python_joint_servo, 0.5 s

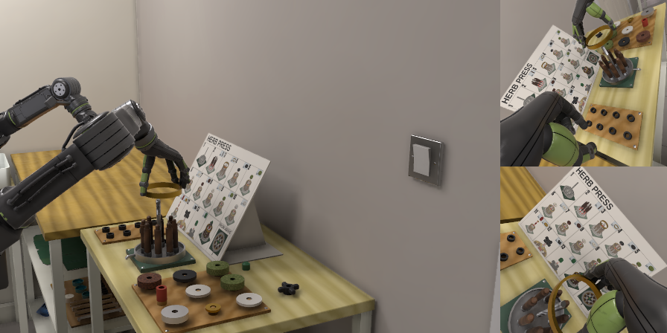R joints 132 29 -110 101 -84 64 -124, 496 -55 191, 1 0 -100, 96 28 1, 96, tips 15 -13 122, 21 99 126, 4 96 125, -12 93 122, -28 95 107. L joints 114 66 -79 105 113 -82 -5, 424 246 214, 0 0 -100, -64 77 0, 12, tips 15 -28 124, 15 -66 126, 7 -43 74, -10 -40 66, -21 -39 60. Torso joints 291. Base. Camera -75 -1425 614, 50 83 -24, 86 -52 0
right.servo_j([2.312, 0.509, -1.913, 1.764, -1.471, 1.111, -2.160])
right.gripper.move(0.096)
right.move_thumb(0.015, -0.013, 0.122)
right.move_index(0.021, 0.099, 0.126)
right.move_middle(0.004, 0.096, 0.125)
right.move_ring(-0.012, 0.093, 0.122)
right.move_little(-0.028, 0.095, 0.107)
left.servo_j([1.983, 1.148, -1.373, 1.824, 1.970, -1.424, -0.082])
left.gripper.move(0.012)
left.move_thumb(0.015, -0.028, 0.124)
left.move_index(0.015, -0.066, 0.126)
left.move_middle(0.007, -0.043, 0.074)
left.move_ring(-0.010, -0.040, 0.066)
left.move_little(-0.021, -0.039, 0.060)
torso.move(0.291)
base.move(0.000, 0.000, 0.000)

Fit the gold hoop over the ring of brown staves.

right.servo_j([2.224, 0.474, -1.969, 1.857, -1.619, 0.990, -2.043])
right.gripper.move(0.081)
right.move_thumb(0.013, -0.006, 0.123)
right.move_index(0.021, 0.095, 0.127)
right.move_middle(0.004, 0.088, 0.125)
right.move_ring(-0.012, 0.092, 0.122)
left.servo_j([1.982, 1.150, -1.373, 1.828, 1.969, -1.422, -0.081])
left.gripper.move(0.011)
left.move_index(0.015, -0.065, 0.126)
left.move_middle(0.006, -0.043, 0.073)
torso.move(0.292)
